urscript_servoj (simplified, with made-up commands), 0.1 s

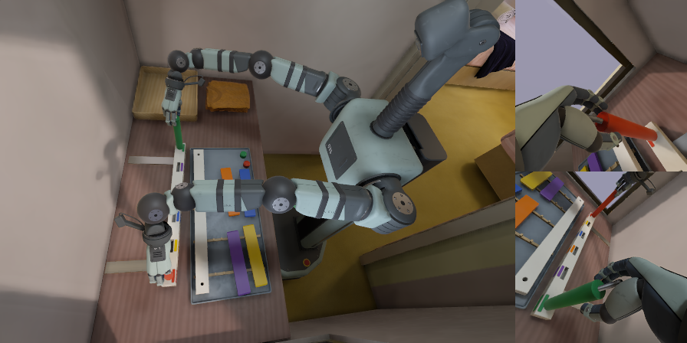R joints 98 24 19 27 -40 -67 -54, 648 -262 1005, 0 0 -100, 33 94 0, 38, tips 13 14 104, 20 65 106, 5 64 105, -9 33 55. L joints 96 -13 -31 24 24 -79 77, 662 267 1006, 0 0 -100, 6 -100 0, 38, tips 12 -14 104, 20 -65 105, 6 -64 105, -8 -34 55. Torso joints 779. Base. Camera 545 392 1727, -22 -49 -84, -98 11 19
right: servoj([1.7188, 0.4151, 0.3352, 0.4785, -0.6972, -1.1620, -0.9443])
right: rq_move(136)
right: set_thumb([0.013, 0.014, 0.104])
right: set_index([0.020, 0.065, 0.106])
right: set_middle([0.005, 0.064, 0.105])
right: set_ring([-0.009, 0.033, 0.055])
left: servoj([1.6781, -0.2259, -0.5374, 0.4257, 0.4223, -1.3827, 1.3493])
left: rq_move(134)
left: set_thumb([0.012, -0.014, 0.104])
left: set_index([0.020, -0.065, 0.105])
left: set_middle([0.006, -0.064, 0.105])
left: set_ring([-0.008, -0.034, 0.055])
set_torso([0.779])
set_base([0.000, 0.000, 0.0000])

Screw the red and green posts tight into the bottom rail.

right: servoj([1.7327, 0.4139, 0.3092, 0.5030, -0.7182, -1.1390, -0.9266])
right: rq_move(134)
right: set_thumb([0.012, 0.013, 0.105])
right: set_index([0.020, 0.064, 0.105])
right: set_middle([0.005, 0.065, 0.105])
right: set_ring([-0.009, 0.034, 0.054])
left: servoj([1.6882, -0.2300, -0.5256, 0.4498, 0.4371, -1.3659, 1.3361])
set_base([0.000, 0.000, 0.0003])
